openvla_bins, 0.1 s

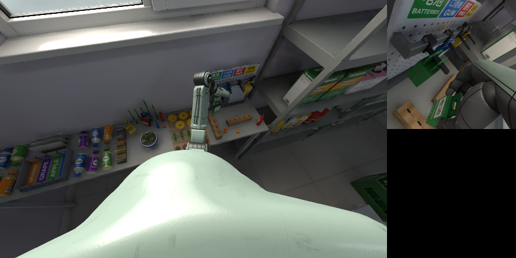R 153 -151 824, 4 61 79, 89 -38 25, 46, tips 19 22 149, 31 88 150, 8 87 149, -14 49 78. Base. Camera 1679, 0 -50 -87

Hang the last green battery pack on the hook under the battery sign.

135 119 131 128 135 138 96 128 128 128 128 128 128 128 128 128 128 128 128 128 128 128
